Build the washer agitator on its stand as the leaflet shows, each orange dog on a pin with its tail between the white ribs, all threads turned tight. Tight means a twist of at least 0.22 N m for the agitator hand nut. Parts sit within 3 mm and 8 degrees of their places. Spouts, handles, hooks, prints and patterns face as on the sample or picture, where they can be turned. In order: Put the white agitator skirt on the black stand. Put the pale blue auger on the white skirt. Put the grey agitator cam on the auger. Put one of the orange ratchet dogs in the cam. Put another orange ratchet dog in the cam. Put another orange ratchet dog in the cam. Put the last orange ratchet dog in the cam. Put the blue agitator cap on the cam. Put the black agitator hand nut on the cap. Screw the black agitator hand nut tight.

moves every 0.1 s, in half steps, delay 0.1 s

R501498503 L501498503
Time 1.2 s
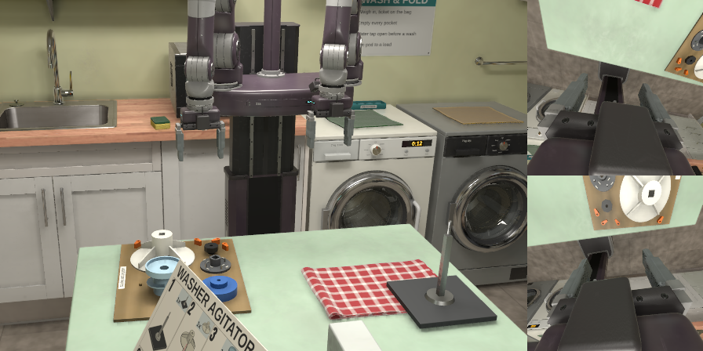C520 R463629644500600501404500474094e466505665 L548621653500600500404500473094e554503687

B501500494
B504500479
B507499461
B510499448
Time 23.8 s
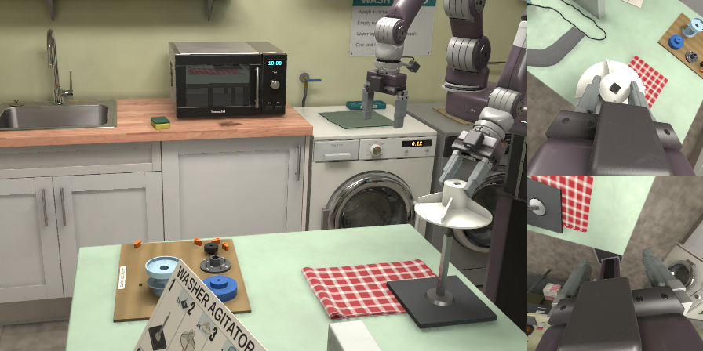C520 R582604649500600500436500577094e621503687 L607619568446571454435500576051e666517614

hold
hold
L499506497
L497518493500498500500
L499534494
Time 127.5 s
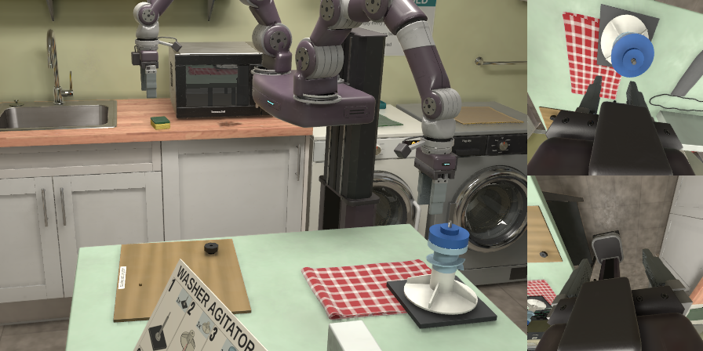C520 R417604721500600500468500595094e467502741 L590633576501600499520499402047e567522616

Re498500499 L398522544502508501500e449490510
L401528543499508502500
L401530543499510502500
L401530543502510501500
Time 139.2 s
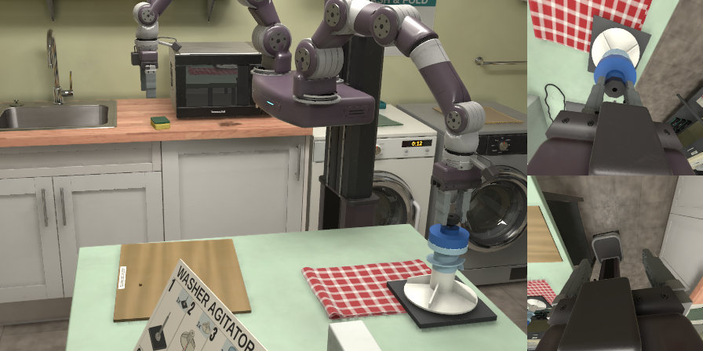C520 R417604721500600500468500595094e466502741 L607638569500600500595500530037e577537614

L502498501498508499500
L502498501498546499500
L502498501498590499500
L502498501499612497500
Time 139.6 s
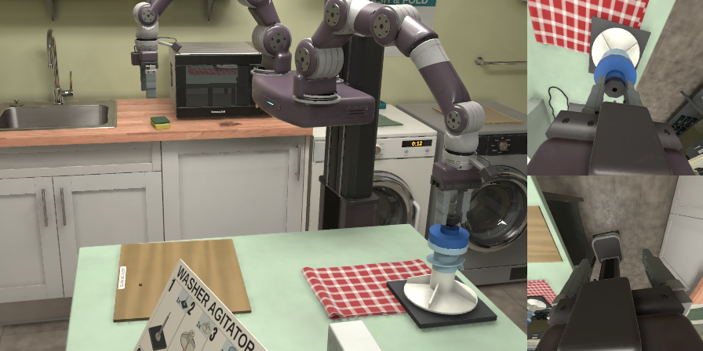C520 R417604721500600500468500595094e466502741 L607638569499600500600501510037e577537614

L502498501499618497500
L502498501499618497500
L502498501498616499500
L502498501498616499500
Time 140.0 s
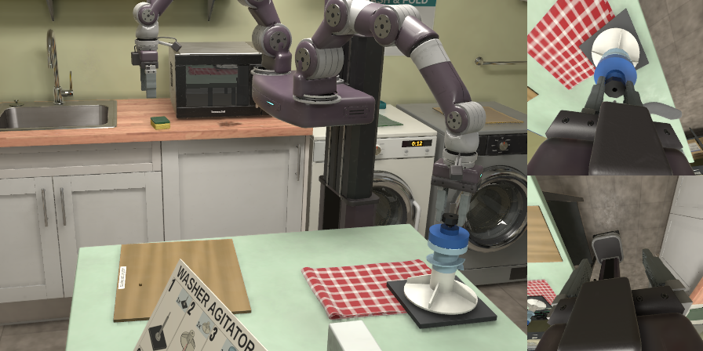C520 R417604721500600500468500595094e466502741 L607638569499600501574501433037e577537613

L500498500497618498500
L500498500497616498500
L500498500497616498500
L499498502498616499500
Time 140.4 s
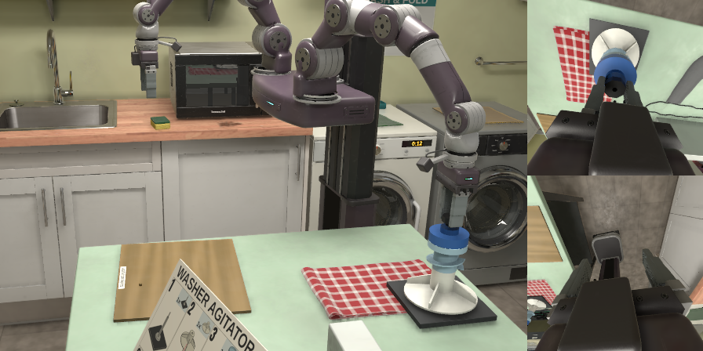C520 R417604721500600500468500595094e466502741 L607638569500600501510501400037e577537613

L499498502498618499500
L501498503498616499500
L501498503498616499500
L501498503498616499500
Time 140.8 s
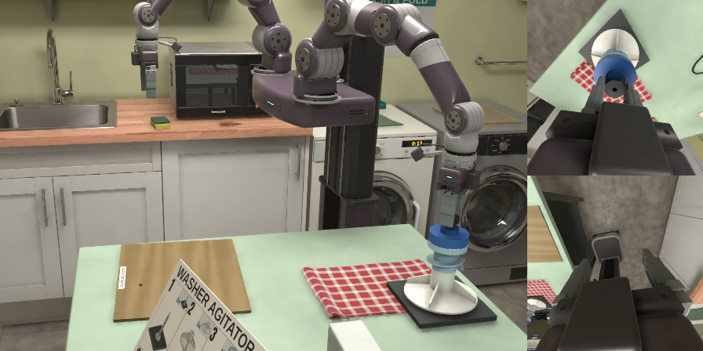C520 R417604721500600500468500595094e466502741 L607639569500600500425500434037e577537614

L501498503499616497500
L501498503499616497500
L501498503499616497500
L501498503500616496500
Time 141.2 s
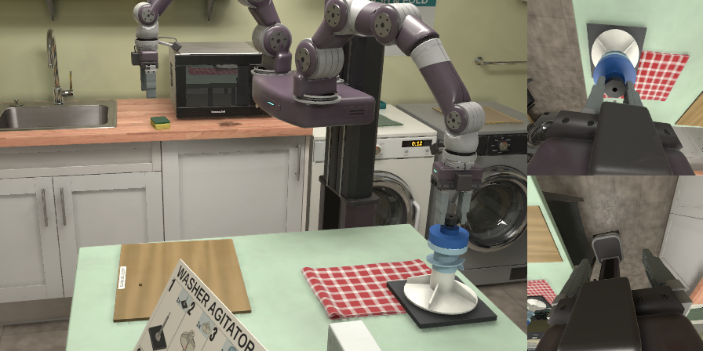C520 R417604721500600500468500595094e466502741 L607639569499600500401499511037e577537614

L501498503500616496500
L502498501499618494500
Re500498500 L502498501498616496500e498506503
L502498501498616496500
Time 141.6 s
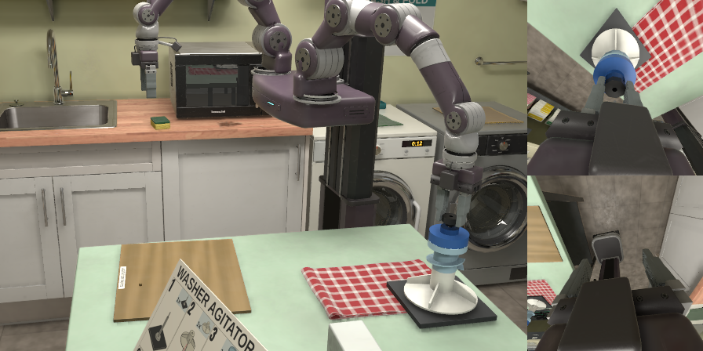C520 R417604721500600500468500595094e466502741 L607639569500600501433500574037e577536613

L502498501498614496500
L502498501499616497500
L502498501498608499500
L502498501498570499500
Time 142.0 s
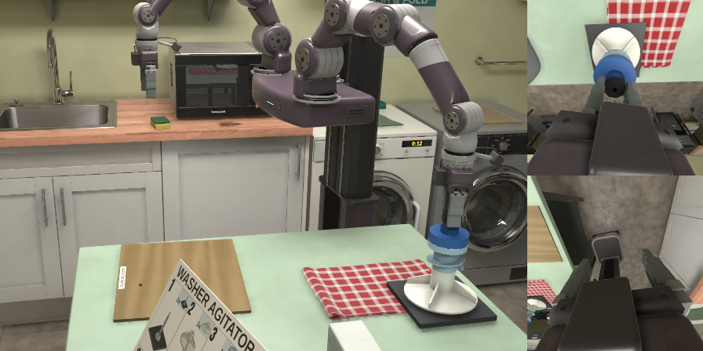C520 R417604721500600500468500595094e466502741 L607639569501600500511500599037e576537614

hold
hold
hold
L502498501502502501511
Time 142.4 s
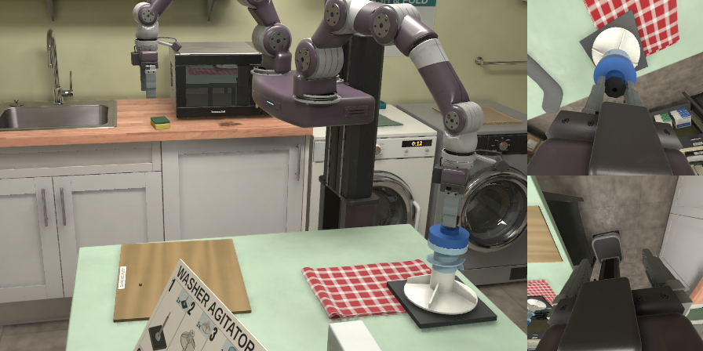C520 R417604721500600500468500595094e466502741 L607639569501600500541500591037e576537614

hold
hold
L500500504
L500498504499474502500
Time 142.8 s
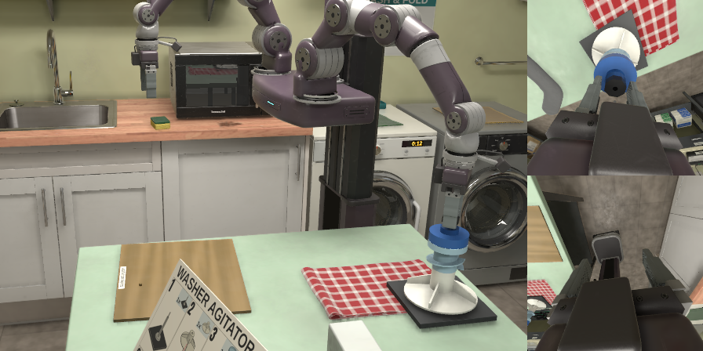C520 R418604721500600500468500595094e466502741 L607639569500600500542500591048e577537613

L498498503499430502500
L499498502500396500500
L499498502500386500500
L501498503500382500500
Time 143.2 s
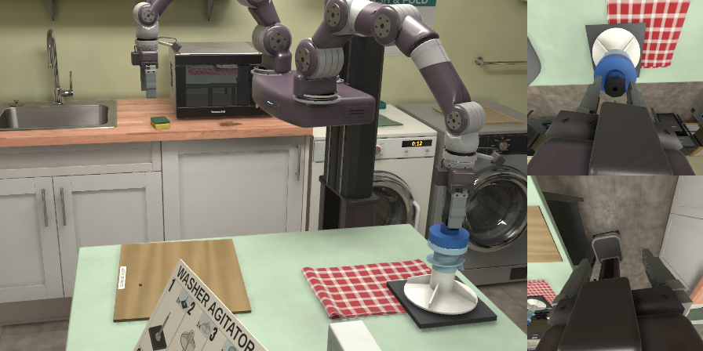C520 R417604721500600500468500595094e466502741 L607639569500600500490500599048e577537614

L501498503500384500500
L501498503500384500500
L499498502500384500500
L499498502499384502500
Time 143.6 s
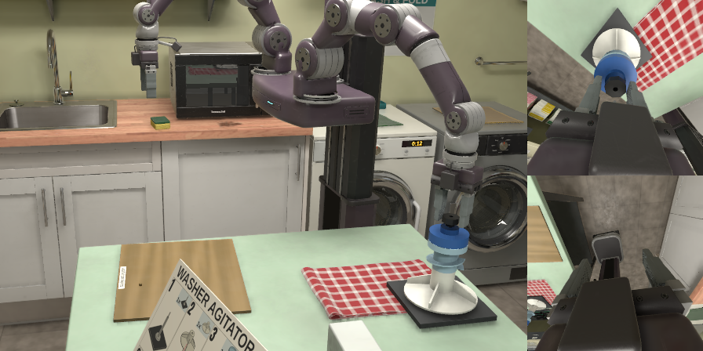C520 R417604721500600500468500595094e466502741 L607639569500600500419500559048e577537613

L499498502499382502500
L501498503500382500500
L501498503500384500500
L499498502499384502500
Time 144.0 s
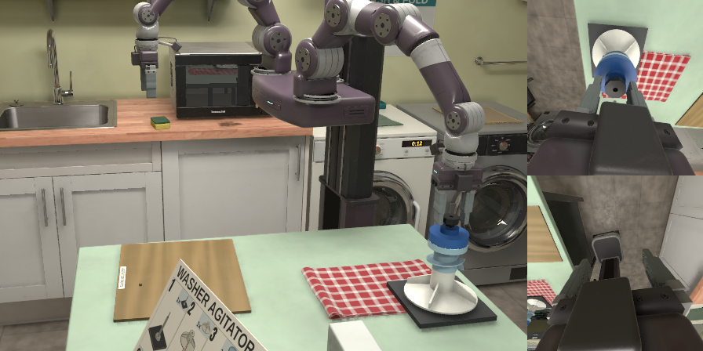C520 R417604721500600500468500595094e466502741 L607639569500600500405500470048e577537613

Re498500499 L499496502499382502500e498506503
L501498503500384500500
L501498503500384500500
L499498502499386502500
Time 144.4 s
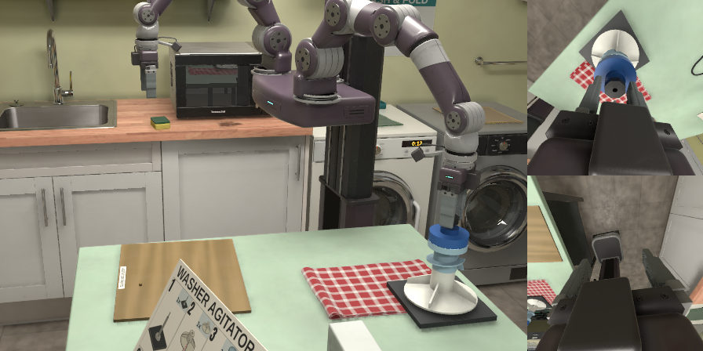C520 R417604721500600500468500595094e466501741 L607639569500600500450500414048e577537614

L499496502499382502500
L501496503500384500500
L501498503500382500500
L499498502500384500500
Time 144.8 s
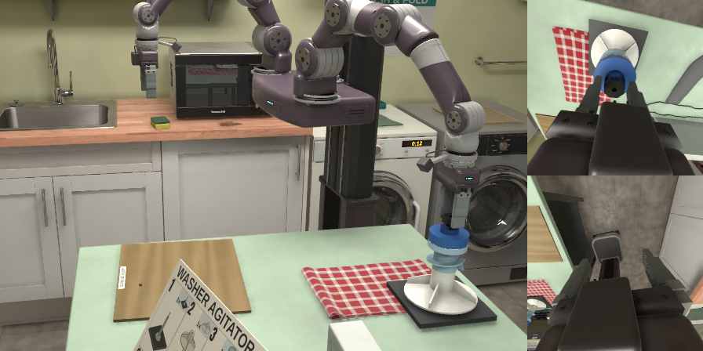C520 R417604721500600500468500595094e466501741 L607638569500600500531500405048e577537614

L499498502499384502500
L501498503499384502500
L500498504500384500500
L500498504500384500500
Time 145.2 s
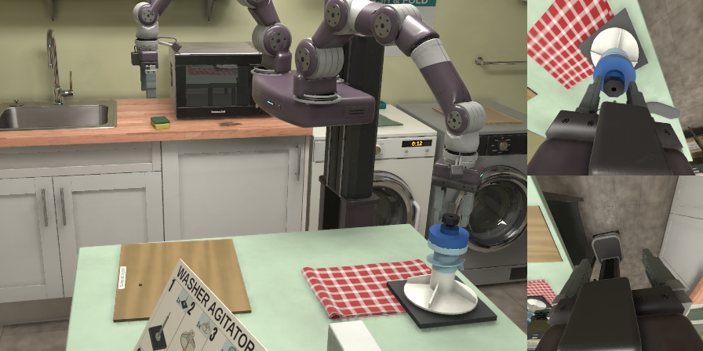C520 R417604721500600500468500595094e466501741 L607638569500600500595500468048e577537614

L499498502500382500500
L500498500500410500500
L500498500500454500500
hold
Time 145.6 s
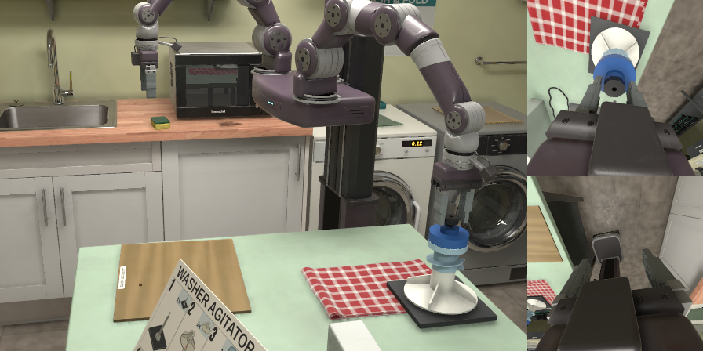C520 R417604721500600500468500595094e466501741 L607638569500600500595500530048e577537613

hold
L500498504500500500460
L500498504500500500460
L501498503500500500464
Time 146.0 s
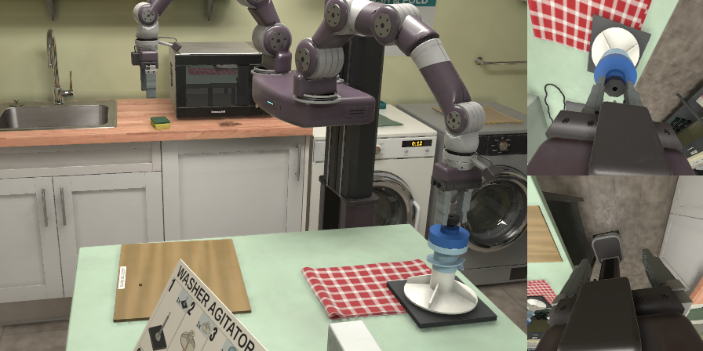C520 R417604721500600500468500595094e466501741 L607638569500600500595500531037e577537613

hold
L501498503500526500500
L501498503500570500500
L501498503500602500500
L501498503498614499500
